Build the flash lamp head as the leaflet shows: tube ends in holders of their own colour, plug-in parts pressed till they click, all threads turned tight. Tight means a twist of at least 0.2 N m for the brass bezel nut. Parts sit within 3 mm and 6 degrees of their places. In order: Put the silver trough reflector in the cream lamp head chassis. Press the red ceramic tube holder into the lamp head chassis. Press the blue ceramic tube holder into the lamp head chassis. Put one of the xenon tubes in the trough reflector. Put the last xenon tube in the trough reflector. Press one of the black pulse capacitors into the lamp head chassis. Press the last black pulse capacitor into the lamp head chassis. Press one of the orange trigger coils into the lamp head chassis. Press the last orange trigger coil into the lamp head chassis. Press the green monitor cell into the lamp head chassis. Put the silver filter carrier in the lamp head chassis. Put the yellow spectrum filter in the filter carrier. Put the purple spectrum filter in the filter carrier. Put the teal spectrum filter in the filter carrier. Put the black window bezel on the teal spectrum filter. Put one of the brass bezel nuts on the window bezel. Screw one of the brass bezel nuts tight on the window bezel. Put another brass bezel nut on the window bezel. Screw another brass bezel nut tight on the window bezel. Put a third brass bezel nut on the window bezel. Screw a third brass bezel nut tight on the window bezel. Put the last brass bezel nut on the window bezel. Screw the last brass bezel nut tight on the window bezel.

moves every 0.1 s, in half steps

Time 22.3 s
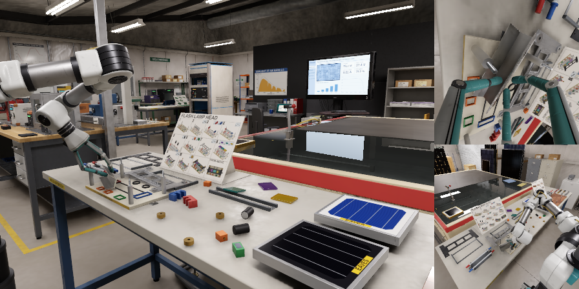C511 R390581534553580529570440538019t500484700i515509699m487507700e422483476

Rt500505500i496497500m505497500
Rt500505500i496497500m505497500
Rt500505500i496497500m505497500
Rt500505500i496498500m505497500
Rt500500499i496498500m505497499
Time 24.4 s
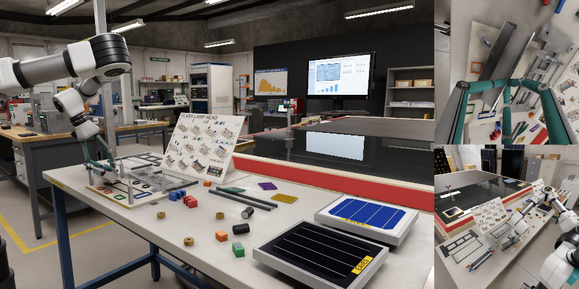C511 R396577530537591517577459550000t500492698i505502699m497502699e425479458

R570492483465484551500
R572498485465482553500
R572504485467482553500
R574508485467482553500
R572512485469482553500
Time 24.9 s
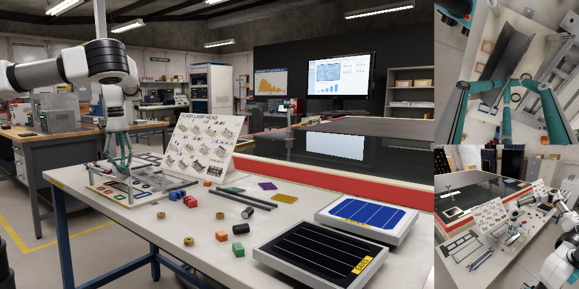C511 R408578525502600495577502563000t500492698i505502699m497502699e428486446

R568518487473484550500e508548525
R559524488475486546500e503544534
R543530490483490532500
R527532493488492521500
R513524495495496510500
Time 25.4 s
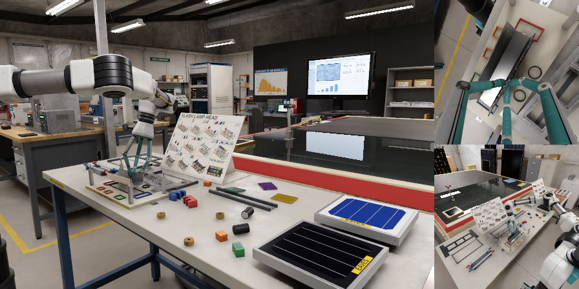C511 R418583522475594478567533567000t500492698i505502699m497503699e429494451

R502512498498498504500
hold
hold
hold
R498504500500502502500
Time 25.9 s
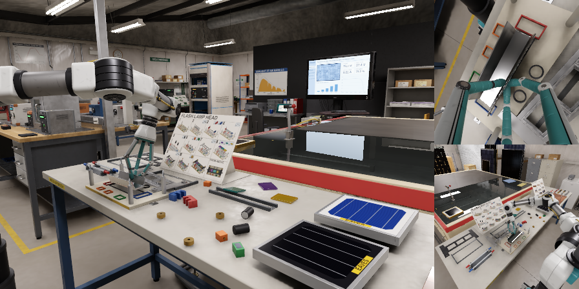C511 R419584522473594477565535567000t500492698i505502699m497503699e429495452

R498512500502504504500
R498520500501504506500
R498522500501504506500
R498520500
R498514500
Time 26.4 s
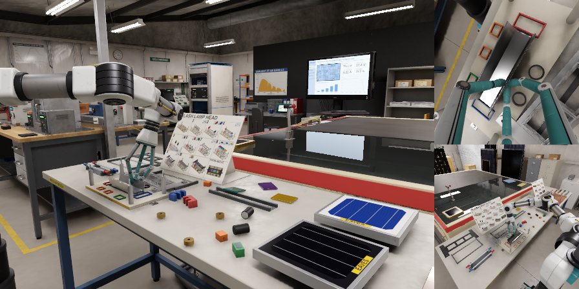C511 R418588522469593478566537566000t500492698i505502699m497503699e429498452

R498508500
hold
hold
hold
Rt500511496i485492493m516491493
Rt500504499i495497498m505497498
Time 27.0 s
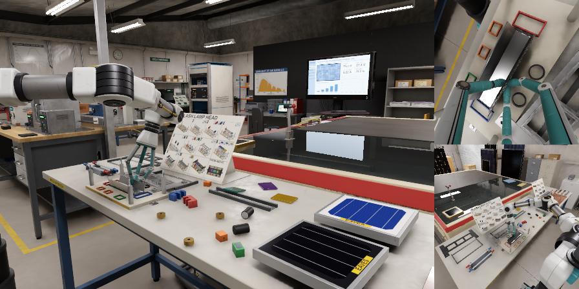C511 R419589522469593478566537566000t500492698i505503699m497503699e429499452

Rt500499500i501500500m499500500
Rt500499500i501500500m499500500
Rt500498500i502501500m499501500
Rt500498500m498501500
Rt500494500i506503500m494503500
Rt500488500i511506500m487507499
Rt500491500
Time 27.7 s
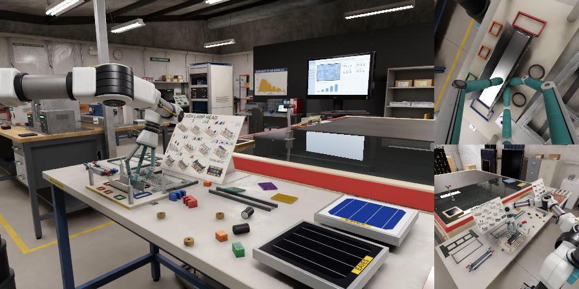C511 R419589522469593478566537566016t500483699i512507699m489507700e429499452

Rt500496500m492504500
hold
hold
R506484501500502498500
R522466502500506496500t500496501i504502500m497501500
